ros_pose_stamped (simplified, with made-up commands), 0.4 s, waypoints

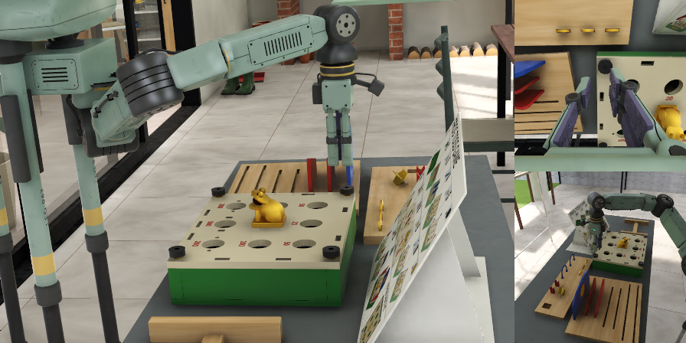R 714 -76 160, 0 0 -100, 0 -100 0, 27. Base. Camera 876 -1640 611, -20 94 -29, 98 18 -7
pose: {position: {x: 0.7139, y: -0.0760, z: 0.1600}, orientation: {x: 1.000, y: 0.001, z: -0.002, w: 0.000}}
gripper: {position: 0.0267}
base: {forward: 0.0000, left: 0.0000, turn_left: 0.000}

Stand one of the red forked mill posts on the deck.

pose: {position: {x: 0.7985, y: 0.0425, z: 0.1336}, orientation: {x: 1.000, y: 0.005, z: 0.003, w: 0.001}}
base: {forward: 0.0001, left: 0.0000, turn_left: 0.000}
